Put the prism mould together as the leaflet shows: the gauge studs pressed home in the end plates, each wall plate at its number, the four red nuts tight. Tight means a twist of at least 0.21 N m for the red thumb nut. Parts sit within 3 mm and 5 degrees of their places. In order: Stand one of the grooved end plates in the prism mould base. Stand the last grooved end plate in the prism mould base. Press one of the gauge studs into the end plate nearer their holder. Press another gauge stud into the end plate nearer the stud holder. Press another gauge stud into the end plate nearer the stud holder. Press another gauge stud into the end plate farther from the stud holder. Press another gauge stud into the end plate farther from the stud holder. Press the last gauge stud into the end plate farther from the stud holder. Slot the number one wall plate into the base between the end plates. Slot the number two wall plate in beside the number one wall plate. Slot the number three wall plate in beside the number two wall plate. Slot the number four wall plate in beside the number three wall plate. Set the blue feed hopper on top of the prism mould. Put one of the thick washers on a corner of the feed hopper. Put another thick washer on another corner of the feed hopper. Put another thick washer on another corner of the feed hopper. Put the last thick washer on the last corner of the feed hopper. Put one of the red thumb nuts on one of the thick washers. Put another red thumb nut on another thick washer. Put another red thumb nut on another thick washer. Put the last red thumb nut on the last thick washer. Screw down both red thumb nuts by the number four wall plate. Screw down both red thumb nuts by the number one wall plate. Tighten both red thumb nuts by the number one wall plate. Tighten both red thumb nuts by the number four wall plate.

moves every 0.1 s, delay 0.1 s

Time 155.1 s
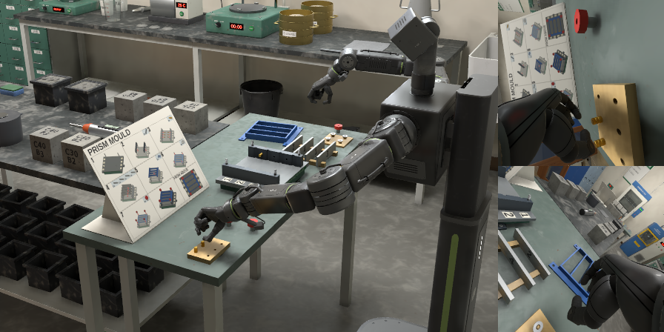C524 R563712867500600500403500524010t514523591i514556591m506537563r492534556l482532550e658674844 L461742670436567462551500414011t515477591i514444592m505463562r491466556l482467550e544678615

L502513500t500497500i500503500
L501509500t500495500i501505500
Li501505500
Li501505500
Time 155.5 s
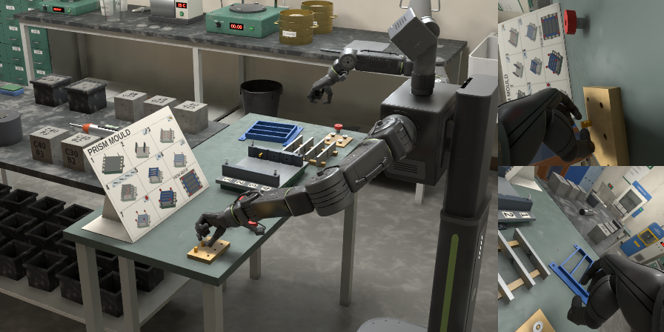C524 R563712867500600500403500524010t514523591i514556591m506537563r492534556l482532550e658674844 L461746671436567462551500414006t515474591i515447592m505463562r491466556l482467550e543680616

Li500505500
Lt500499500i500505500
Lt500498500i500505500
Lt500500499i500501499
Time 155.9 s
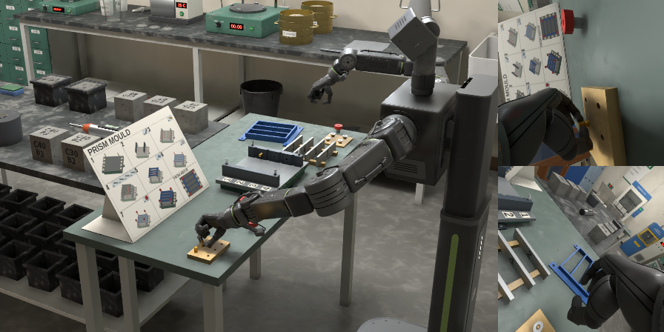C524 R563712867500600500403500524010t514523591i514556591m506537563r492534556l482532550e658674844 L461746671436567462551500414002t515472591i515452592m505463562r491466556l482467550e543680616

Lt501497498i501503498m500500499r500500499l500500499
Lt501495497i501505496m500500497r500500497l501500498
Lt501494497
Lt501492496i502508495m500500497l501500498
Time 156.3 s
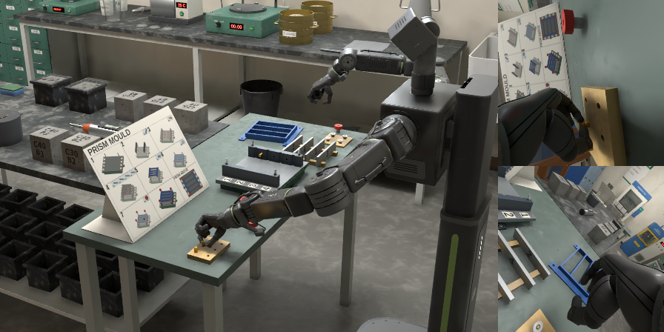C524 R563712867500600500403500524010t514523591i514556591m506537563r492534556l482532550e658674844 L461746671436567462551500414000t515471590i516454591m505463560r491466554l482467548e543680616

L501497500t501491495i502508495m500500497r500500498l500500498
L502492500t501489495i502511494r500500498
L502486500m500500497r500500498l500500498
L505479506501499498500r500500498
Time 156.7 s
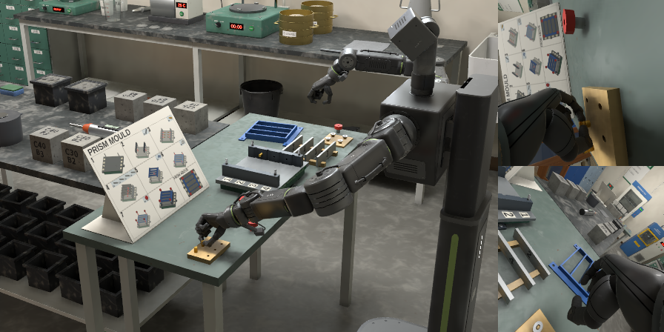C524 R563712867500600500403500524010t514523591i514556591m506537563r492534556l482532550e658674844 L461745671436567462551500414000t514471590i516454591m505463557r492466551l482467546e543679616

L507474515504498496500t501492497i501508496m500500498r500500498l500499498
L512472529508497492500t501495498i501505497m500500498r500499498
L517472542511496489500r500499498l500499498
L521474552514495486500m500499498
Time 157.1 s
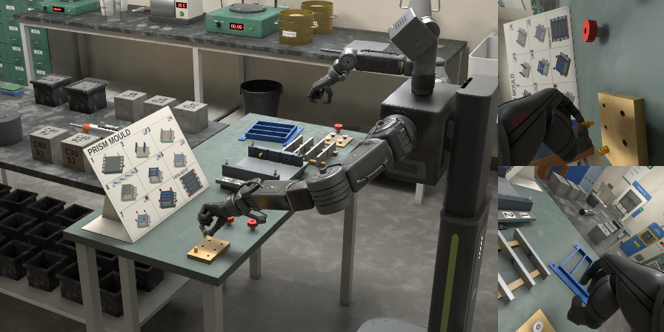C524 R563712867500600500403500524010t514523591i514556591m506537563r492534556l482532550e658674844 L464737677441572464553502416000t515471590i516454592m506463554r492466549l482466544e543678616

L524475557515494485500r500499499l500499499
L525477559516494484500t501494497i501506496r500499499e477502520
L525478560516494484500t501492497i501507496
L525481560516494484500t501491496i502508495r500499499
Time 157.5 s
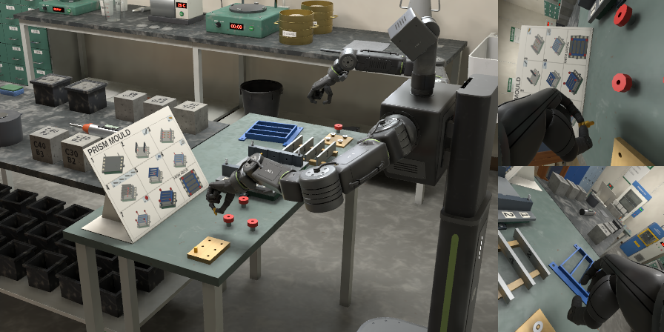C524 R563712867500600500403500524010t514523591i514556591m506537563r492534556l482532550e658674844 L472729696457586475560507420001t515471590i516454592m506462552r492465548l482465543e536679622

L526486561516494485500t501490495i502509494
L526491561517494485500t501489494i502511493
L526495561517494485500t502488494
L526497562517494484500e476508538
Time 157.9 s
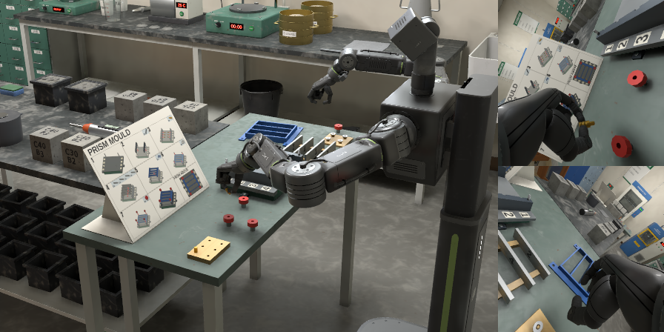C524 R563712867500600500403500524010t514523591i514556591m506537563r492534556l482532550e658674844 L481725717474596489567510426000t514471590i517454592m506462552r492464547l482465543e527682633

L526499562516494484500
L526499562517494484500
L526499562517494484500
L526501561517494484500
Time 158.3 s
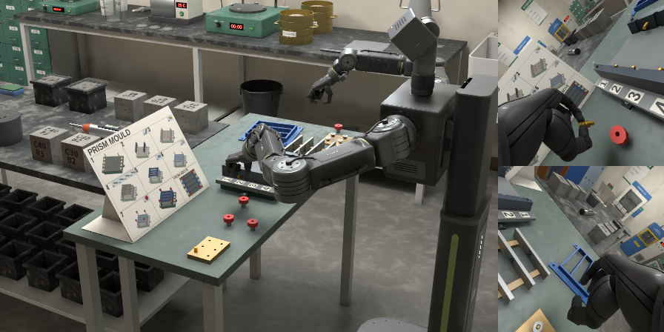C524 R563712867500600500403500524010t514523591i514556591m506537563r492534556l482532550e658674844 L490725738493600506574510433000t515471590i516454592m506462552r492464547l482465543e520685646

L526502561517494485500
L526506561517494485500
L526508561517494485500e495523543
L526512560517494484500e498523544
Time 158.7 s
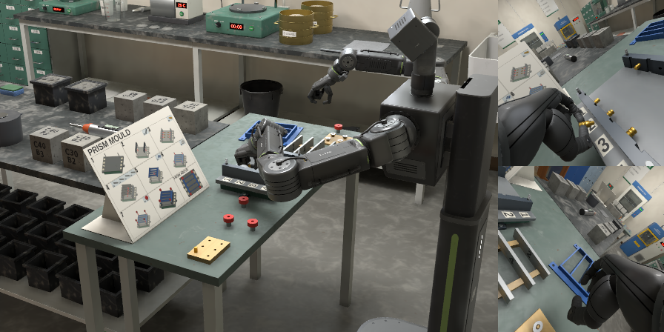C524 R564712867500600500403500524010t514523591i514556591m506537563r492534556l482532550e658674844 L499726760509596525580508440000t515471590i516454592m506462552r492464547l482465543e517692660

L526513560517494485500
L526514559517494485500
L525515557516494486500
L522517550514495488500
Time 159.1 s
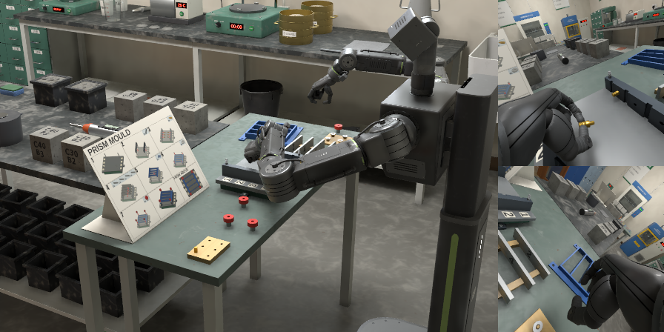C524 R564712868500600500403500524010t514523591i514556591m506537563r492534556l482532550e658673844 L508731781524587543585503447000t515471590i516454592m506462552r492464547l482465543e518701675

L519518541511496491500
L514518529507497494500e510518524
L509515517
L505511508
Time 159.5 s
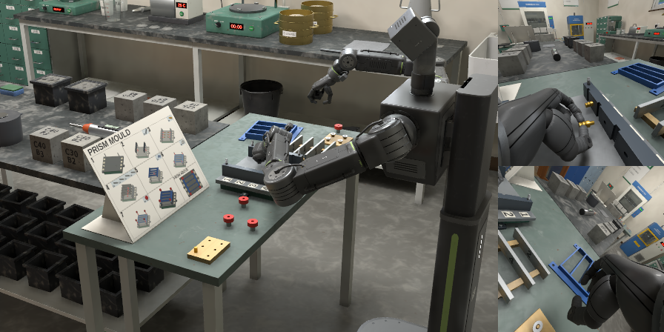C524 R564712868500600500403500524010t514523591i514556591m506537563r492534556l482532550e658674844 L514736795531579554587499451000t515471590i516454592m506462552r492464547l482465543e522708684

Lt502490495i501510494
L501502500501500501500t502494497i501506496
Lt502495498i500505497
Li499506497
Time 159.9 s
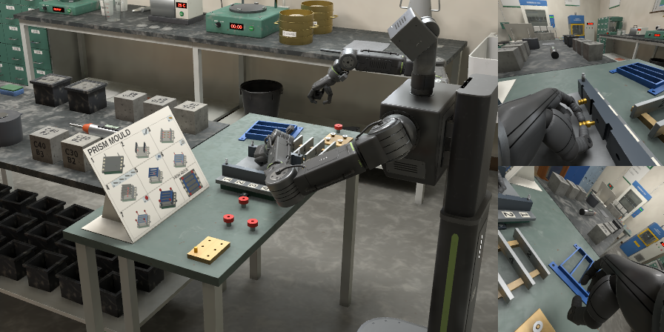C524 R564712868500600500403500524010t514523591i514556591m506537563r492534556l482532550e658674844 L515738796531578555587500451001t515471590i517454592m506462552r492464547l482465543e522709685

hold
Li500505497
hold
hold
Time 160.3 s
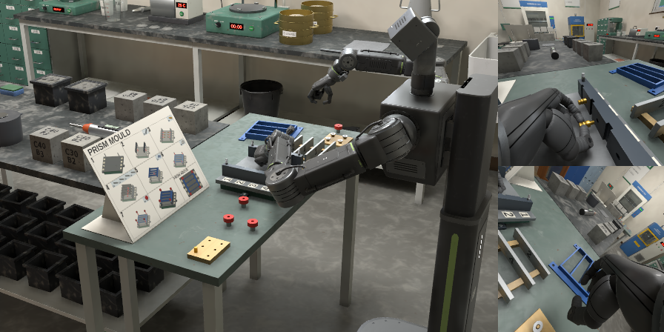C524 R564712868500600500403500524010t514523591i514556591m506537563r492534556l482532550e658674844 L515739796530578555587500451001t516471590i516454592m506462552r492464547l482465543e522709685

L500499498
hold
Lt500494497i501506497
hold
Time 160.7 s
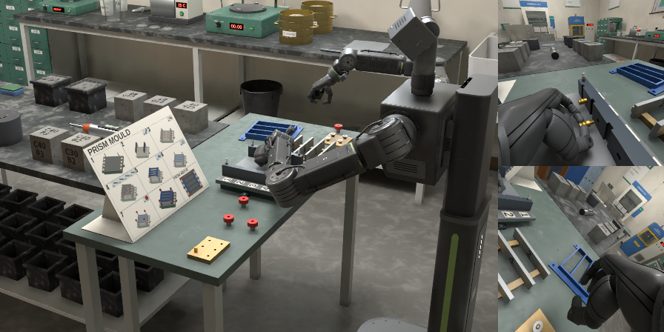C524 R564712868500600500403500524010t514523591i514556591m506537563r492534556l482532550e658674844 L515739796530578555587500451000t516471590i516454592m506462552r492464547l482465543e522709685

Lt500493497i501507496
hold
hold
L501499499
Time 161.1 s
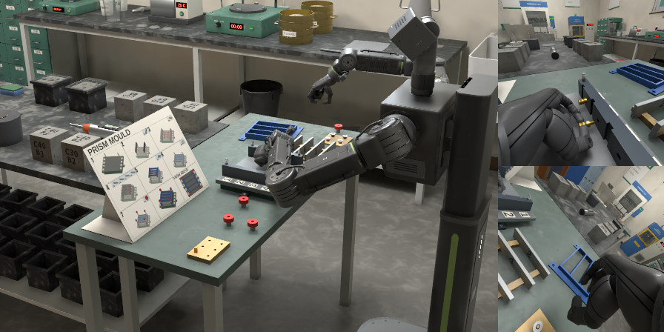C524 R564712868500600500403500524010t514523591i514556591m506537563r492534556l482532550e658674844 L515739796530578555587500451000t516471590i515454592m506462552r492464547l482465543e522709684

L501498499
L502498500501500499500
L503497501t500494498i501506497
L503498502502499499500
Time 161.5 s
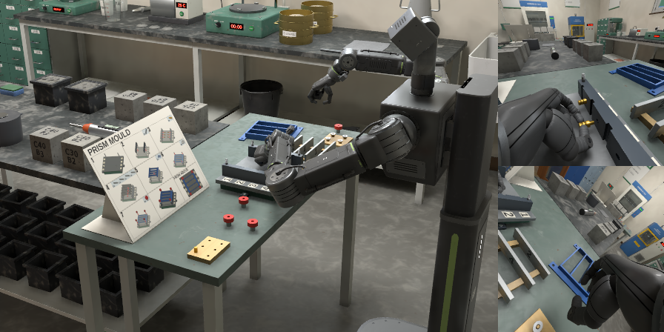C524 R564712868500600500403500524010t514523591i514556591m506537563r492534556l482532550e658674844 L515738797531578555587500451000t515471590i515454592m506462552r492464547l482465543e522709685

L503498502
L503499502
L503499502
hold
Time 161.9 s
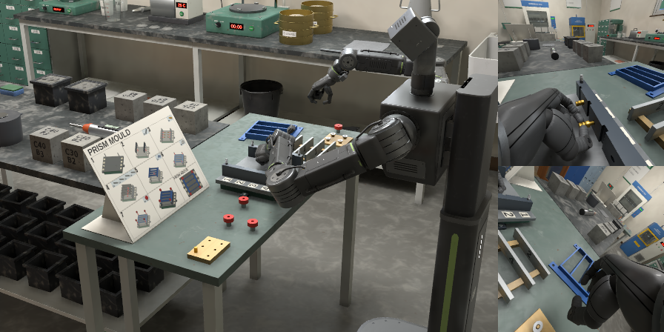C524 R564712867500600500403500524010t514523591i514556591m506537563r492534556l482532550e658674844 L516738798531577556588500452000t515471591i515454592m506462552r492464547l482465543e523710685

L502500501
Lt502493497i502508496
Lt502492496i502509495
Lt502491495i502510494
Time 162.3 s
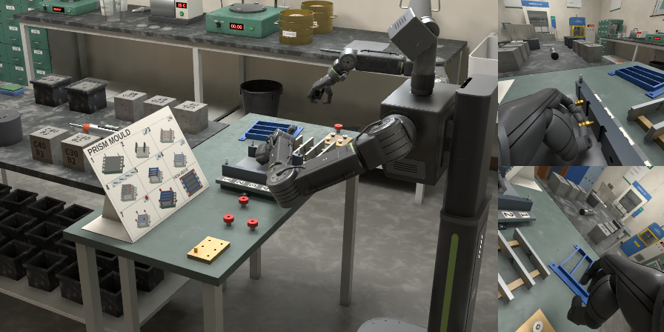C524 R563712867500600500403500524010t514523591i514556591m506537563r492534556l482532550e658674844 L516738798531577556588500452000t515471591i517454592m506462552r492464547l482465543e523710686

Lt501489495i500511493
Lt502488494i501512492
hold
Lt503483489i503517487m500500501
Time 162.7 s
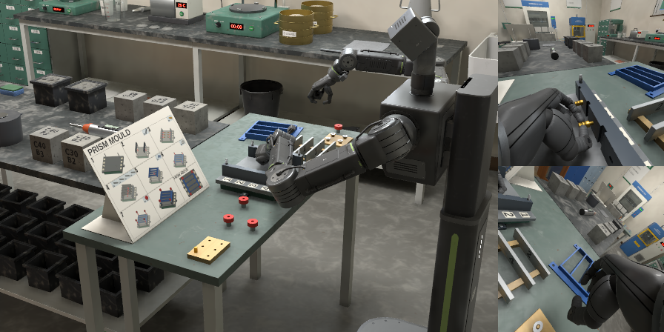C524 R564712867500600500403500524010t514523591i514556591m506537563r492534556l482532550e658674844 L516738798531577556588500452000t515471591i515454592m506462552r492464547l482465543e523710686

L501499500t504479487i505519485
Lt504479486i505520484
L502499501
L503499502
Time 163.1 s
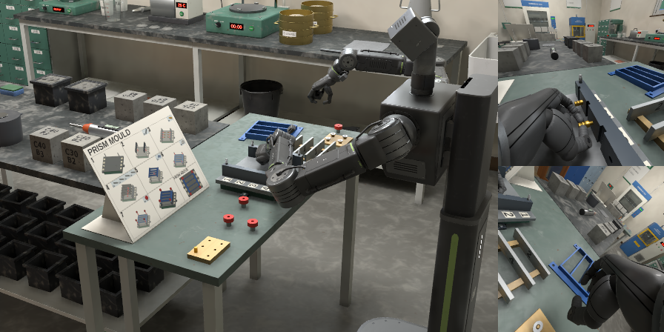C524 R564712867500600500403500524010t514523591i514556591m506537563r492534556l482532550e658674844 L516738798531577556588500452000t515471591i515454592m506462553r492464547l482465543e523710686

L504499503
L505499504
L505499506
L506499506
